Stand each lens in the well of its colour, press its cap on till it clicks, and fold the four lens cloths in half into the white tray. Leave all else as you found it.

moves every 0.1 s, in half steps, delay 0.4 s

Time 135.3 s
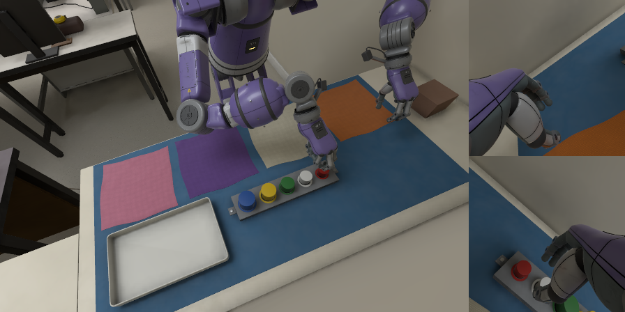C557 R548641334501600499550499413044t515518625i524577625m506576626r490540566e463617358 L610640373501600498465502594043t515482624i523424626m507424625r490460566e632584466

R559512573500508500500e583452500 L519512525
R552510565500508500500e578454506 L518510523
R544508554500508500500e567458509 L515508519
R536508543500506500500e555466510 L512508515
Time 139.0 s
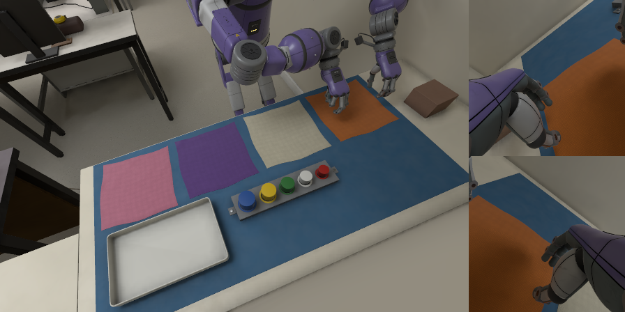C557 R578655397501600498534498406044t515517624i524577625m506576626r490540566e501597389 L621655413500600498466502594043t515482624i523424626m507424625r490460566e634581505

hold
hold
R499500502 L500500500
R499502502 L500502500
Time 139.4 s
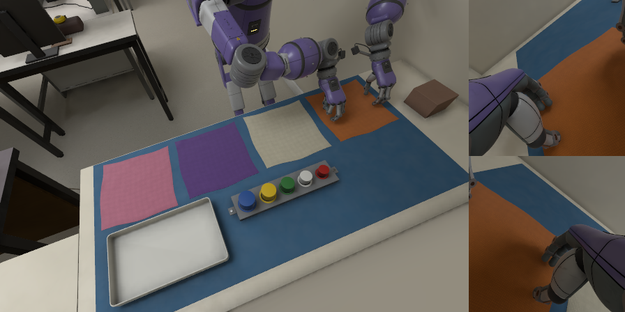C557 R578663396500600499534499406044t515517624i524577625m506576626r490540566e501601390 L621663412500600498466502594043t515482624i523424626m507424625r490460566e635585502

R500504500 L500506500
R501506498 L500506500
R500506500 L500506500
R500506500 L500506500
R500506500 L498506499
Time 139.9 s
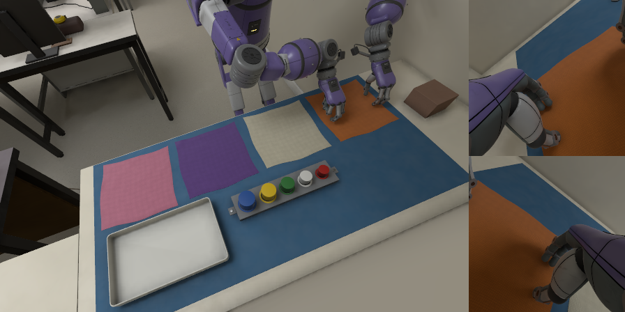C557 R578663397500600499534498406044t515517624i524577625m506576626r490540566e501601390 L621663412500600498466502594043t515482624i523424626m507424625r490460566e635585502

R500506500 L500506500
R500508500 L500508500
R500506500 L500506500
hold
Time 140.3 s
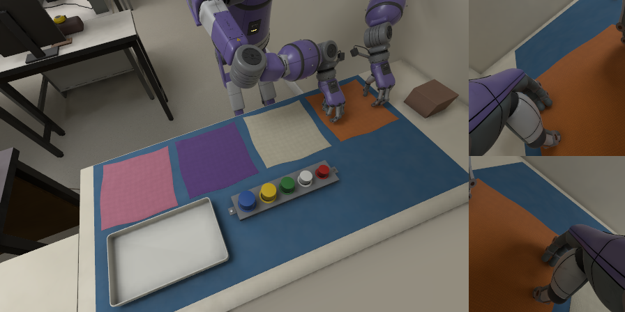C557 R578664396500600498534498406044t515517624i524577625m506576626r490540566e501602391 L621664412500600498466502594043t515482624i523424626m507424625r490460566e635586502

Lt502501501
Li501499500
hold
Rm500500499
hold
Lt503501500
Rt500502500i500498500m500498500 Lt502497500i500504500m500503500
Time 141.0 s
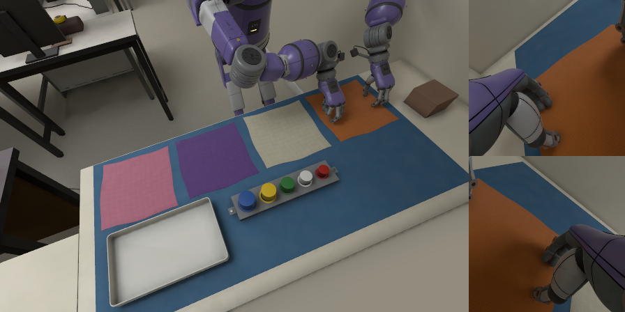C557 R578664397500600499534499406044t515518624i524577625m506576626r490540566e501602391 L621664412500600498466502594043t514483624i524424626m507424625r490460566e635586501

Rt500505500i500495500m500496500 Lt501495500i500506500m500505500
Rm500496501 L501504503
Ri500495500m500496500 L502504501t501495500i500506500m500505500
R499504497t501505500i500495500m500496500 Lt501495500i500506500m500505500
Rm500495500 L501506498t501494500i500506500m500505500
Ri500495500m500496500 Li499506500m500505500
Rt500506500i500495500m500496500 Lt501498500i500506500m500505500
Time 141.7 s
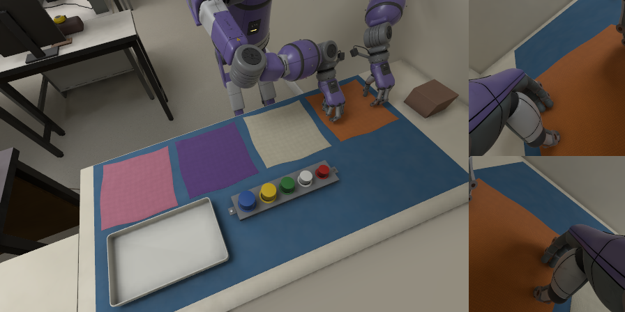C557 R578664397500600499534499406039t514519624i524573625m506573625r490540566e501602391 L621664412500600499466501594038t514481625i524428626m507428625r490460566e635586502

R502506496i500495500m500495500 L501504498i500506500m500505500
Rt500502500i500495500 Li500506499m500505500
Ri500495500m500495500 Li500506500m500505500
Ri500495500m500495500 Li500506500m500505500
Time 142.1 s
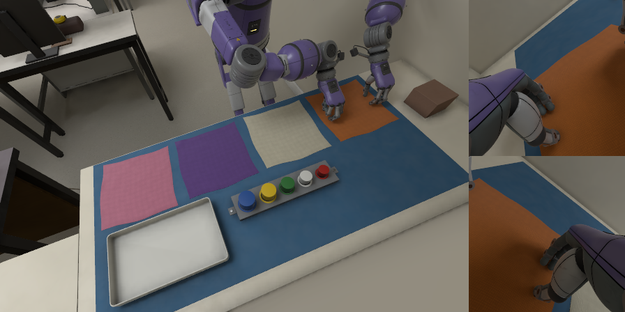C557 R577664397500600499534499406034t515520625i524568625m506568625r490540566e500602391 L621664412500600499466501594031t514481625i524435626m507433625r490460566e635586502

R499504497i500495500m500495500 Li500505500m500505500
Ri500495500m500495500 L503506499i500506499m500505500
R499506497i500495500m500495500 Li500506499m500505500
Ri500495500m500495500 Li500505499m500505500
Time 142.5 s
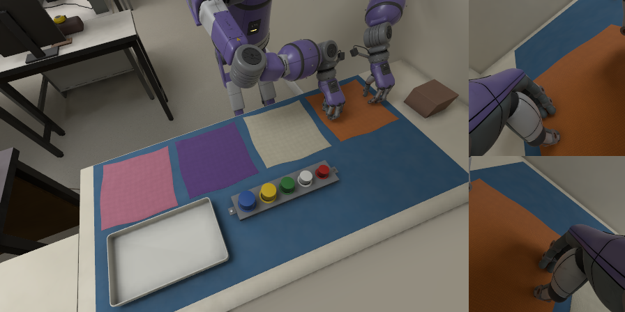C557 R578664397500600499534499406028t514519625i524561625m506563625r490540566e501602391 L621664412500600499466501594024t514481625i524443625m507440625r490460566e635586502

Ri500494500m500495500 L500504500m500506500
Ri500494499m500495500 Lm500506500
Ri500494499m500495500 Lt502483497i498503499m499504497r500500499
R499504497m500495500 L500506500t503472493i497508497m498508494r500500497
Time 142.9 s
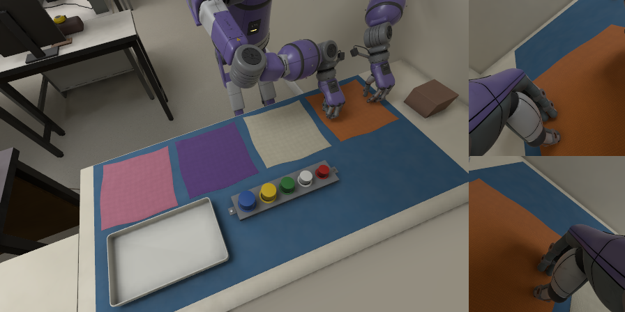C557 R578664397500600499534499406021t515519625i524555626m506556625r490540566e501602391 L621664412500600498466502594018t514481625i524450625m507447626r490460566e635586502

Rt501517497i498496498m499496497r500500499 Lt504464489i495512495m498511492
Rt502528493i497492496m499491494r500500497 Lm499509495r500500497
R499506497t503537489i496490495m499488492 Li495510495m500508497r500500497
Rm499490495r500500497 L500502500t502481493m499508497
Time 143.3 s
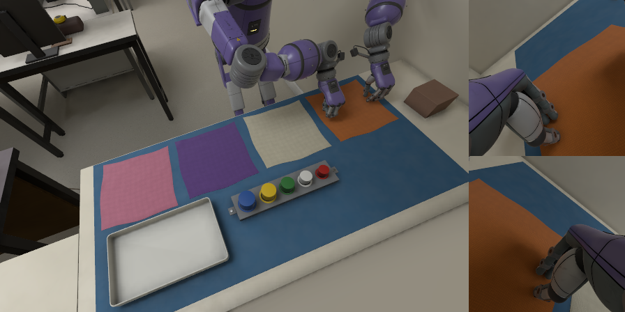C557 R578664397500600499534499406015t515519625i524548625m506550626r490540566e501602391 L621664412500600498466502594011t514479625i524453624m506453625r490459566e635586502

Rt501495502i502506503m501505505r500500502 L500504500t502480492r500500497
R501504498t501505500i500502501m501503503r500500502 L502506501m499507496
R500506500t502516495i498497498m500497498r500501499 L503506499t503480492r500499497
Rt504527489i496490495m498490493r500500497 Lr500499497
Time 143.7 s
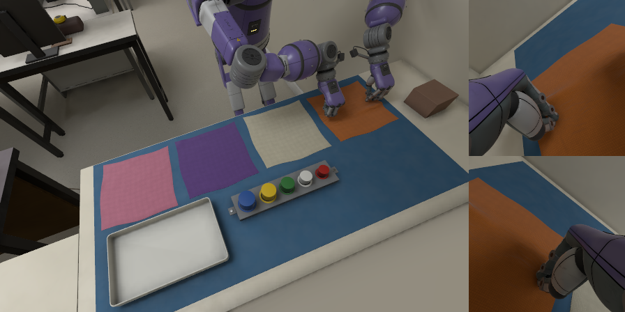C557 R578665397500600499534499406000t514534623i522541622m506542621r490540564e500602391 L621665412500600498466502594000t516461622i524456624m506459621r490459562e635586502

R501506498m498490494r500500497
Rr500500497 Lt502480491r500499498
hold
Rr500500497 Lr499499499
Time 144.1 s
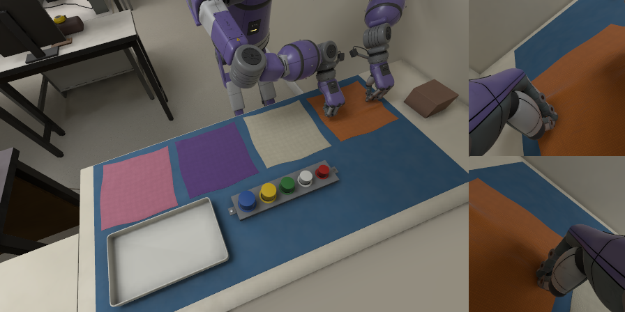C557 R578664397501600499534499406000t514535623i522544623m506544624r490540565e501602391 L621665412500600498467502594000t516461622i523456624m505460622r490459559e635586502

Rr500501497 L503504499
Rt504525490 Lr500499500
Rr500501498
Rr500501498
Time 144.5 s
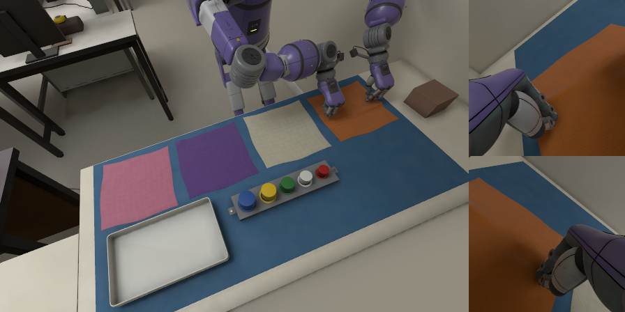C557 R577665397500600499534499406000t515537623i523543623m506542623r490541560e501602391 L621665412500600498466502594000t516460622i523455624m505460622r490458556e635586502

L503506499
R502504496r500501499
hold
hold
hold
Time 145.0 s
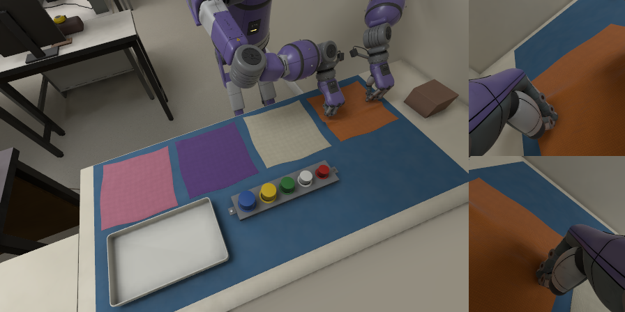C557 R577664397500600499534499406000t514537623i523543623m506542623r490542557e501602391 L621665412500600498466502594000t516460622i523455624m505460622r490457556e635586502

hold
L503504499
R502506496
hold
L503506499
hold
R502504496
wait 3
R501498498 L503500499
R501490498 L503492499
R501484498 L501486498
L500488500
hold
Ri496491495m499493494 L500500500
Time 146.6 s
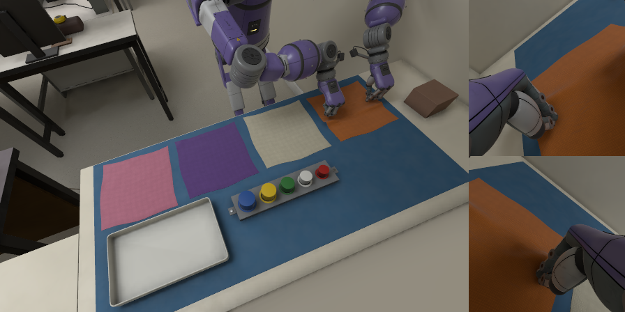C557 R577664397500600499534499406000t515538623i523544623m506542623r490543556e501602391 L621665412500600498466502594000t516460622i524455624m505460622r490457556e635586502

Rt502518493i498497498m499498497r500501498 Lt502483493
R500500500t501509496i499501499m499502499 L500500500t501485495i498504498m499504497
Rt500499500i500504501m500505502r500501498 Lt500500501i502486504m501489503r500505508
Rt500497501i501503501m501504502r500500501 Lt499527505i502462505m502465508r499503536
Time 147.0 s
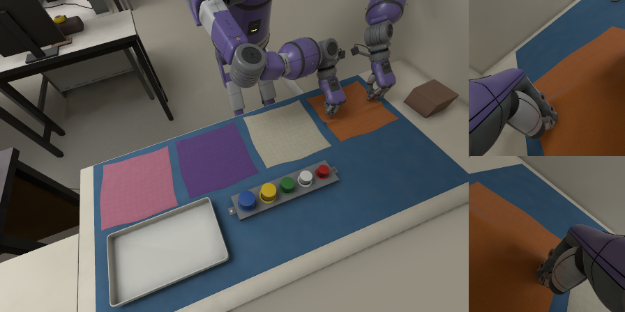C557 R578662397500600499534498406000t515538623i523544623m506542623r490543556e501601390 L621663412500600498466502594000t516460622i524455624m505460622r490457556e635585502

Rr500499503 Lt498542503i500449501m499444505r498470563
Rt499499500r500498505 Lt499546500i496457497m500450501r498440556
Ri499499500 Lt500530496i496479496m497472497r499440529
Rr500499503 Lt500516496i496488496m498489497
